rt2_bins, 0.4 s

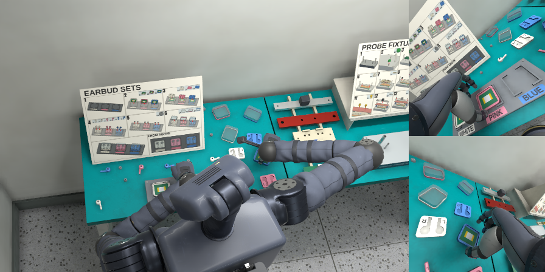R 394 -394 43, 0 0 -100, 71 -70 0, 44, tips 15 7 125, 15 87 126, 6 44 75, -10 40 66, -21 39 59. L 382 -78 54, 0 0 -100, -97 23 0, 40, tips 15 -9 124, 15 -85 125, 6 -44 68, -10 -40 60, -22 -41 54. Base. Camera -299 273 1659, 44 -26 -86, -39 -92 7

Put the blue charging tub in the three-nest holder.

0 128 128 128 128 128 128 140 128 128 128 128 128 128 128 128 128 128 128 128 128 128 128 143 186 162 127 128 108 147 128 128 128 128 128 128 128 129 131 128 128 129 128 128 130 128 128 128
